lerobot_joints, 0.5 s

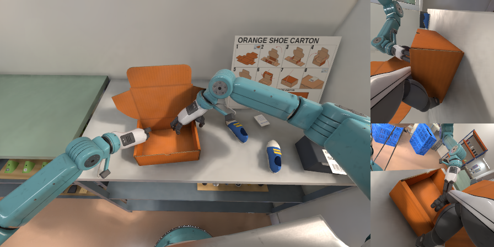R joints 66 35 -67 96 79 -65 -45, 492 -89 857, 17 -8 -98, -7 99 -9, 76, tips 15 1 124, 21 93 126, 4 92 125. L joints 31 39 -47 110 39 -33 -46, 516 100 827, 69 -6 -72, -9 98 -16, 7, tips 12 -36 124, 21 -57 125, 5 -60 126. Torso joints 283. Base. Head -10 52. Camera 152 -13 1330, 61 -11 -79, -17 -99 0
{"right_j1.pos": 65.6, "right_j2.pos": 34.5, "right_j3.pos": -67.2, "right_j4.pos": 96.1, "right_j5.pos": 78.5, "right_j6.pos": -65.5, "right_j7.pos": -45.1, "right_grip.pos": 79, "right_thumb_x.pos": 15.0, "right_thumb_y.pos": 1.5, "right_thumb_z.pos": 124.3, "right_index_x.pos": 20.8, "right_index_y.pos": 93.1, "right_index_z.pos": 125.7, "right_middle_x.pos": 3.7, "right_middle_y.pos": 92.5, "right_middle_z.pos": 125.2, "left_j1.pos": 30.7, "left_j2.pos": 39.0, "left_j3.pos": -47.2, "left_j4.pos": 109.8, "left_j5.pos": 39.0, "left_j6.pos": -33.4, "left_j7.pos": -46.1, "left_grip.pos": 8, "left_thumb_x.pos": 11.8, "left_thumb_y.pos": -36.0, "left_thumb_z.pos": 124.0, "left_index_x.pos": 20.8, "left_index_y.pos": -56.6, "left_index_z.pos": 124.6, "left_middle_x.pos": 4.6, "left_middle_y.pos": -59.9, "left_middle_z.pos": 126.1, "t1.pos": 282.5, "forward.pos": 0.0, "left.pos": 0.0, "turn_left.pos": 0.0, "pan.pos": -9.9, "tilt.pos": 52.0}

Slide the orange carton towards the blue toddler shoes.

{"right_j1.pos": 67.6, "right_j2.pos": 48.5, "right_j3.pos": -59.8, "right_j4.pos": 111.3, "right_j5.pos": 87.9, "right_j6.pos": -71.5, "right_j7.pos": -44.0, "right_grip.pos": 82, "right_thumb_x.pos": 15.1, "right_thumb_y.pos": 0.5, "right_thumb_z.pos": 124.2, "right_index_x.pos": 20.8, "right_index_y.pos": 94.5, "right_index_z.pos": 125.6, "right_middle_x.pos": 3.8, "right_middle_y.pos": 94.2, "right_middle_z.pos": 125.2, "left_j1.pos": 30.8, "left_j2.pos": 40.1, "left_j3.pos": -45.7, "left_j4.pos": 114.3, "left_j5.pos": 38.2, "left_j6.pos": -37.0, "left_j7.pos": -43.6, "left_grip.pos": 26, "left_thumb_x.pos": 13.1, "left_thumb_y.pos": -25.0, "left_thumb_z.pos": 124.0, "left_index_x.pos": 20.8, "left_index_y.pos": -68.9, "left_index_z.pos": 124.5, "left_middle_x.pos": 4.6, "left_middle_y.pos": -71.0, "left_middle_z.pos": 125.1, "t1.pos": 282.6, "forward.pos": -0.1, "left.pos": 0.1, "turn_left.pos": 0.0, "pan.pos": -9.8, "tilt.pos": 52.0}
